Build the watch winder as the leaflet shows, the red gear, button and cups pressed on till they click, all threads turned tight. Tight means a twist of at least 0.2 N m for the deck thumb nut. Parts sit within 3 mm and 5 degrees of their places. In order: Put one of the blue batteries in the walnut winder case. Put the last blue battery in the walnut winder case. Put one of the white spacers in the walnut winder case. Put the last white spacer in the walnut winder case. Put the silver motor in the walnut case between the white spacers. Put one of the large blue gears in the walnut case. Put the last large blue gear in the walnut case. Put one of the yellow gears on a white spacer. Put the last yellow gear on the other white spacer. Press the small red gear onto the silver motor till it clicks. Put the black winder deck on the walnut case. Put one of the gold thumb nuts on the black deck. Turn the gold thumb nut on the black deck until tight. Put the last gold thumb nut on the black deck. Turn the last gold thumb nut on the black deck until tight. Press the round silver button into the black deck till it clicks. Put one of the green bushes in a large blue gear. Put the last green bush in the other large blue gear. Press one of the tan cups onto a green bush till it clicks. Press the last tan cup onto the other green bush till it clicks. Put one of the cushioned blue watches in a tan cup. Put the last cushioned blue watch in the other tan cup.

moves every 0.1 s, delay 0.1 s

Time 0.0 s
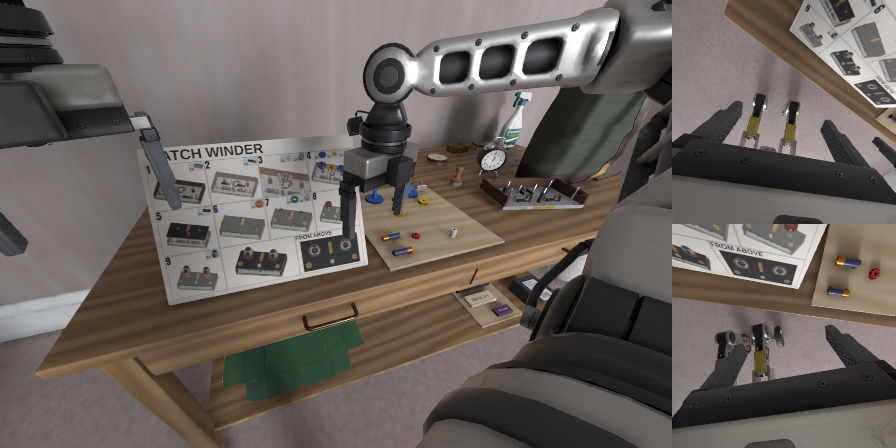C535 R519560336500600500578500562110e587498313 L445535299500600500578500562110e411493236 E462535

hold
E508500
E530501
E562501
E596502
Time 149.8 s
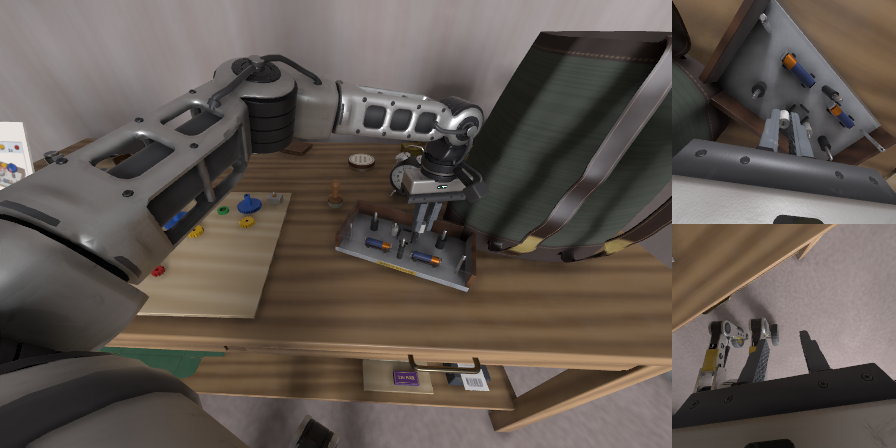C541 R600560261500600500595500470044e625517194 L548586345500600499401500488013e479521325 E527541

L500504500
L500508500
L500512500
L500514500
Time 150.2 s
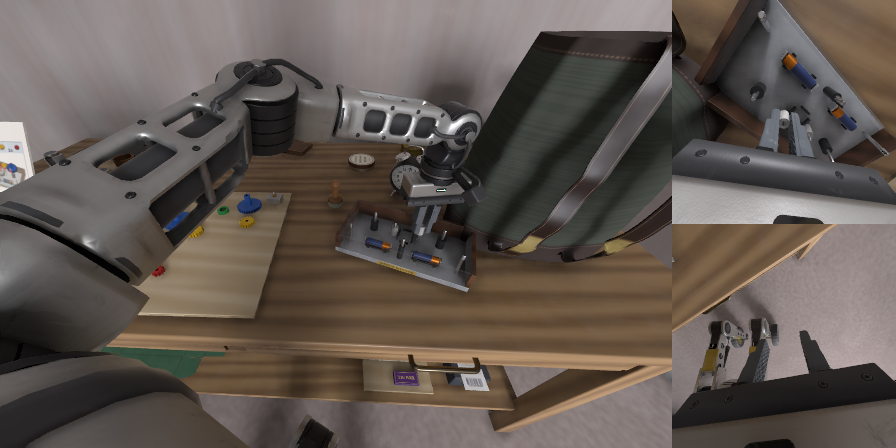C541 R600560261500600500595500470044e625517194 L548588345500600499401500488013e480522325 E527541

L500513500
L500510500500500500510
L500506500
hold
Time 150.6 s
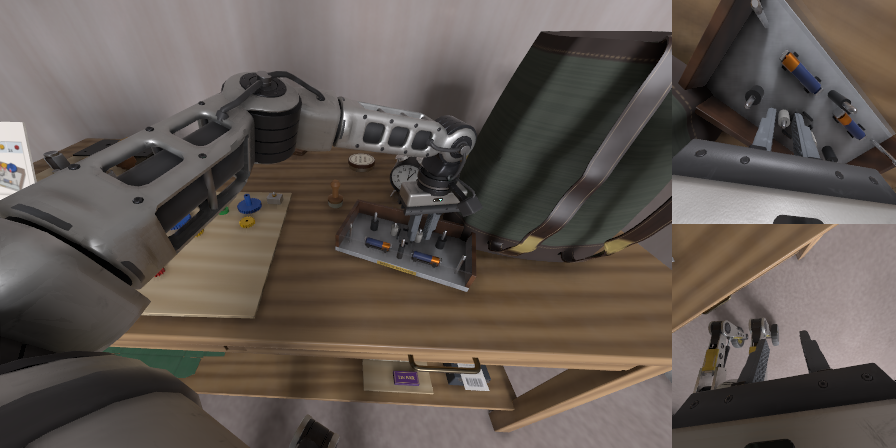C541 R600560261500600500595500470044e625517194 L548593345500600499401500488023e480524326 E527541

hold
L500501500
L500494500
L500485500
L499473501
L495468502501500500504
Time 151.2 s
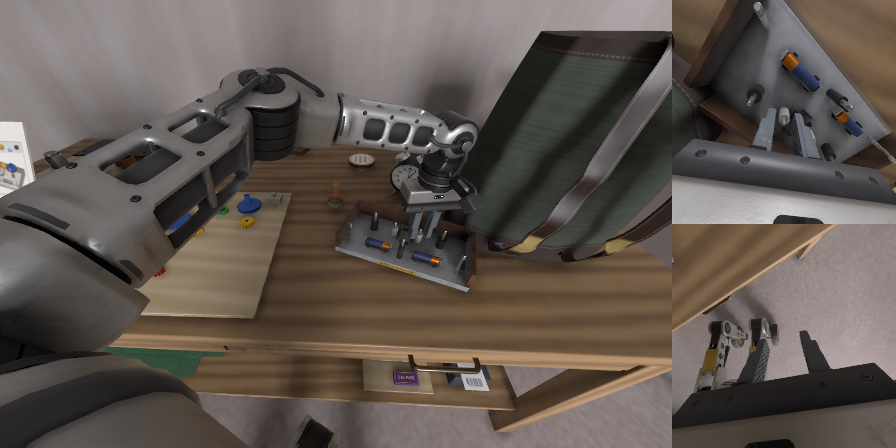C541 R600560261500600500595500470044e625517194 L548590345500600499401500488023e480523325 E527541

L478475510501502500500e478481503
L460487518502503500503
L451495523503504500500
L450498523503504500504
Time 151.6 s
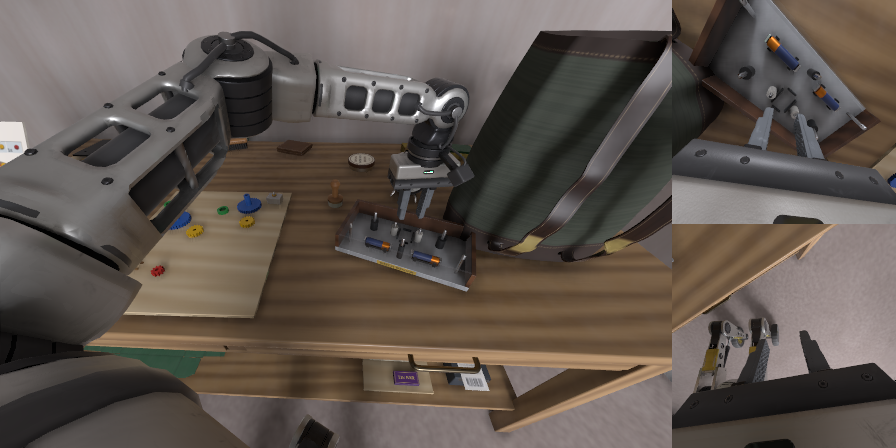C541 R600560261500600500595500470044e625517194 L539580349500600502400500490030e470516327 E527541

L450499523503504500500
L450500523503503500504
L450500523503503500500
L450499523503504501504
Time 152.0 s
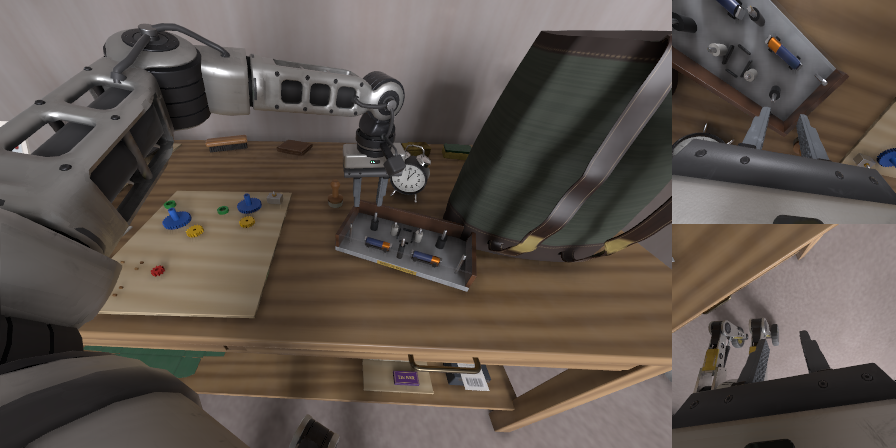C541 R600560261500600500595500470044e625517194 L517579359501600506400501496038e451515329 E527541

L450499523503504501500
L451499523502504500504
L450499523503503500500
L450499523503503500504e469502490
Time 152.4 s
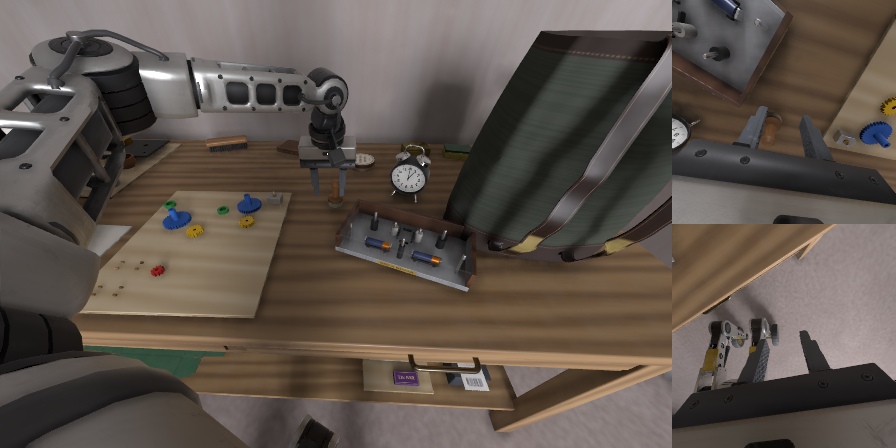C541 R600560261500600500595500470044e625517194 L496579369501599510400501502046e434517326 E527541

L451499523503504500500
L451499523503504500504
L451501522503504501500
L456502521503503501500
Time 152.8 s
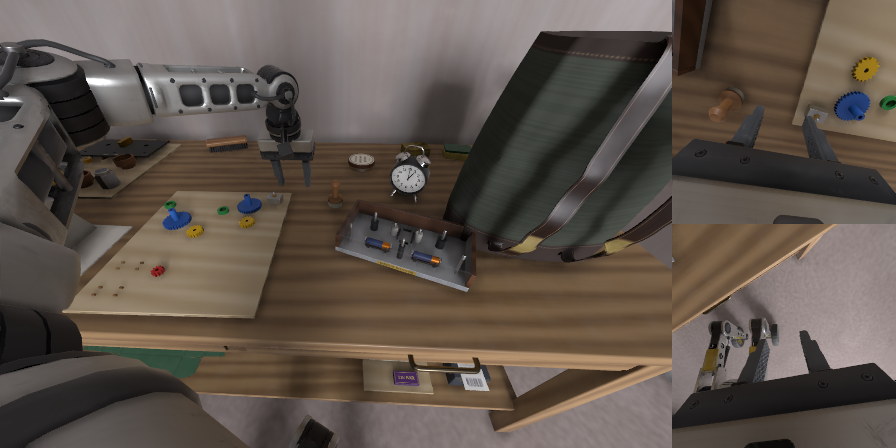C541 R600560261500600500595500470044e625517194 L474579379502599515400501508054e421519321 E527541

L472506513502502500500
L489510505
L498509501
L500505501
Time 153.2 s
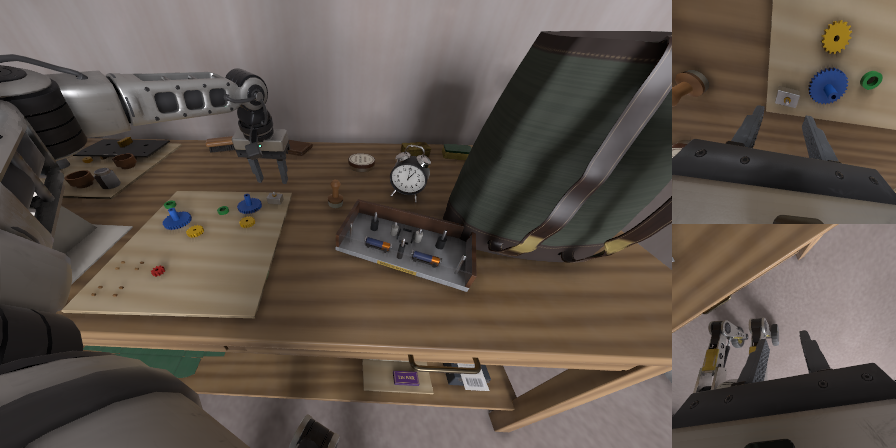C541 R600560261500600500595500470044e625517194 L461581385502598517401500511054e415522319 E527541

L500503500
hold
L500501500
hold
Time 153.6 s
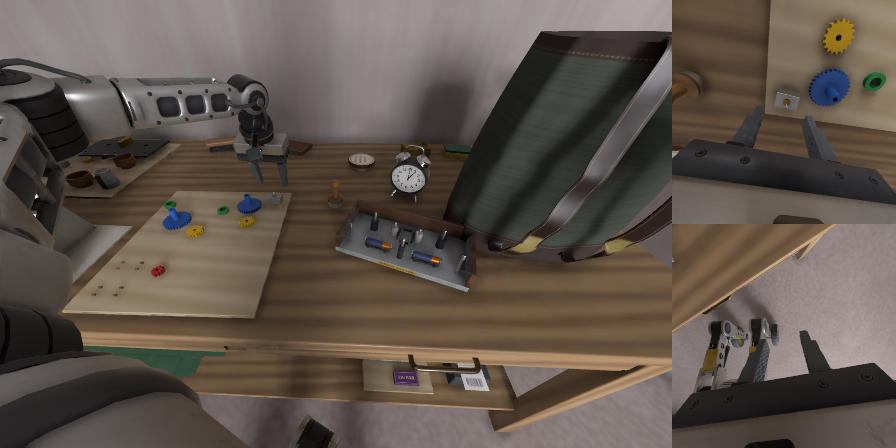C541 R600560261500600500595500470044e625517194 L461583385502598518401500511054e415522319 E527541

hold
L500506500500499500500
L499512500
L498515499499499501500
L499514500
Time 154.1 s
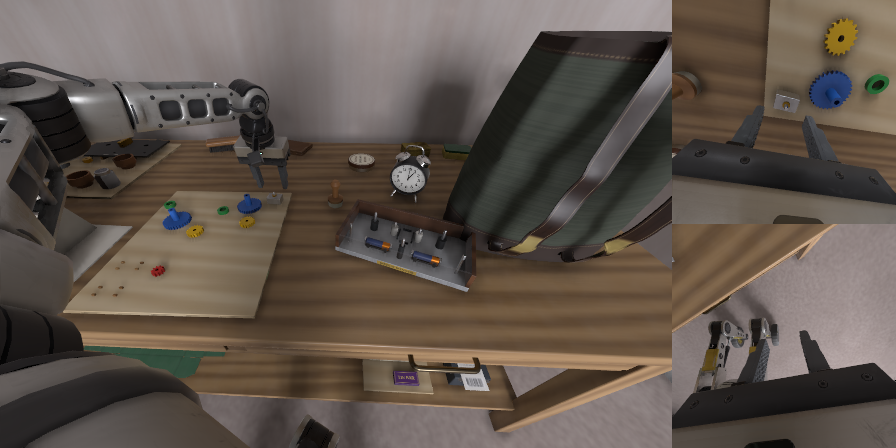C541 R600560261500600500595500470044e625517194 L461586385502598517400500510054e415523319 E527541

L500514500500500500500
L500514500
L499513500
L500511500
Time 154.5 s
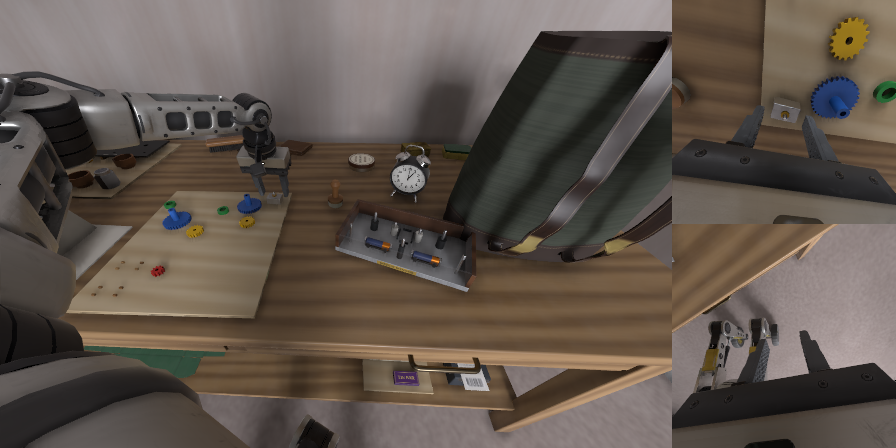C541 R600560261500600500595500470044e625517194 L461592385501599517400500510054e416525320 E527541

L500506500
hold
hold
L500500500500500500478
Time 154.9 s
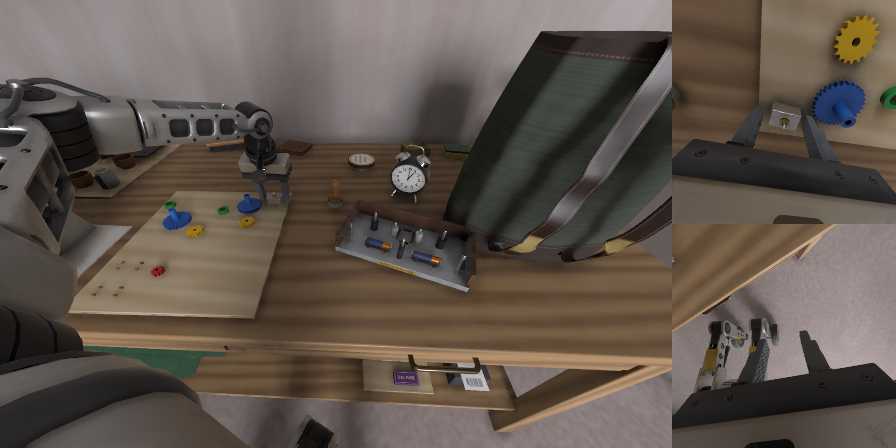C541 R600560261500600500595500470044e625517194 L461595385501599517400500510054e416526320 E527541

hold
hold
hold
hold
L500500500500500500493
L500500500500500500504
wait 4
L500492500
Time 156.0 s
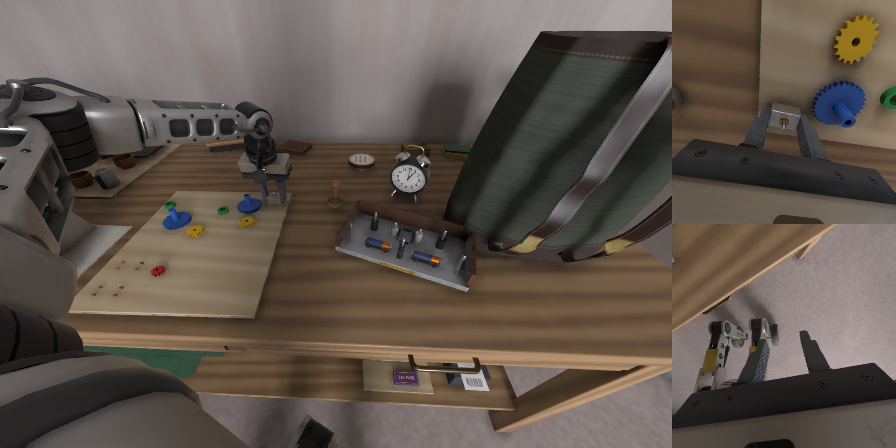C541 R600560261500600500595500470044e625517194 L461595385501599517400500510037e416526320 E527541

L500482500e499491498
L502467499e499485497
L506457498500501500500
L517463493500509500500
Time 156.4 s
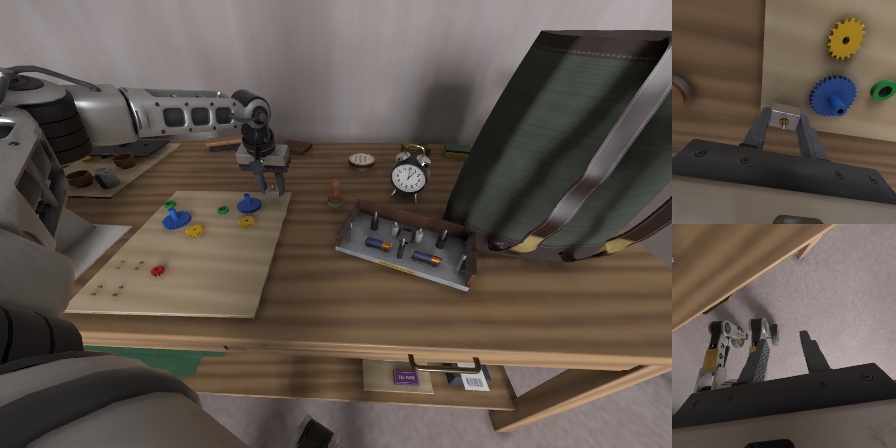C541 R600560261500600500595500470044e625517194 L461587385501599517400500509037e416522319 E527541

L530476487500519500500
L540488482500527500500
L546495480500532500500
L549499479500534500500
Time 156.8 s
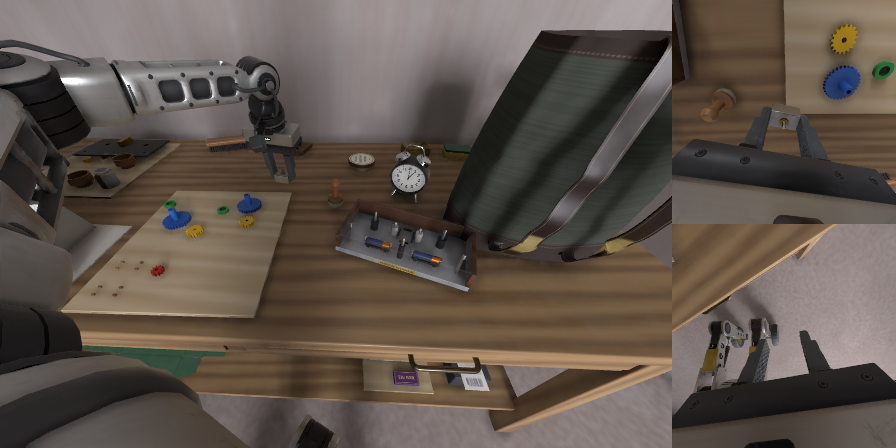C541 R600560261500600500595500470044e625517194 L472575380506598517406500534037e418518320 E527541

L551499477500534500500
L552500476500533500500e525495510
L551500477499533500500e529495510
L551500477499533500500
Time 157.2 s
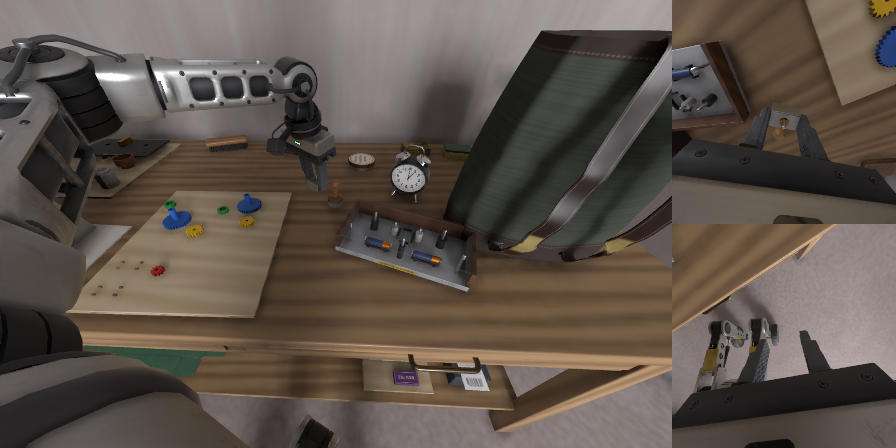C541 R600560261500600500595500470044e625517194 L494575370512599512434499575037e427517324 E527541

L551500477500534499500
L550499477500534499500
L550499477500533499500
L550500477500533500500
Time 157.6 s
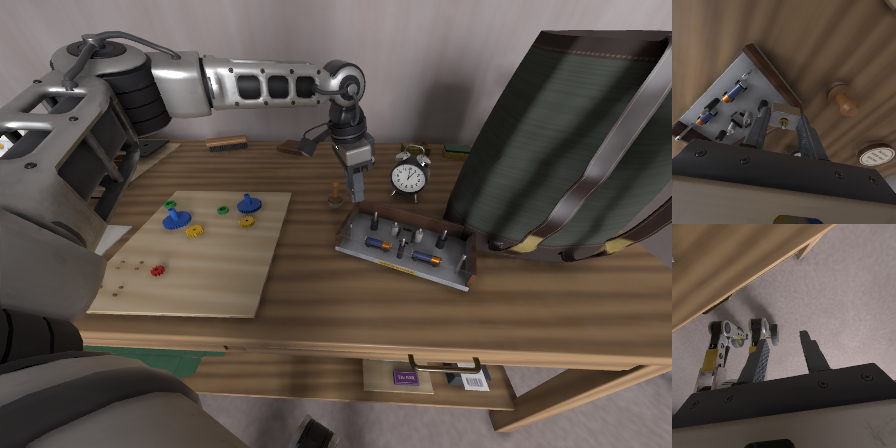C541 R600560261500600500595500470044e625517194 L516575360516599504479500598037e441517328 E527541

L548501477500533500500
L543505479500530500500
L536511483500525499500
L522522490500515499500e521508499
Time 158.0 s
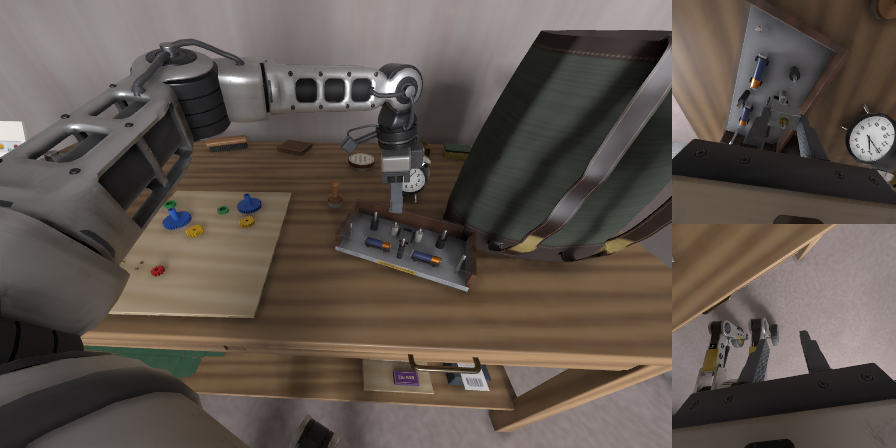C541 R600560261500600500595500470044e625517194 L536576351516599496526500597037e459519329 E527541

L509530496e508510500
L501525499500501500500e502510501
L500516500e501509501
L500507500
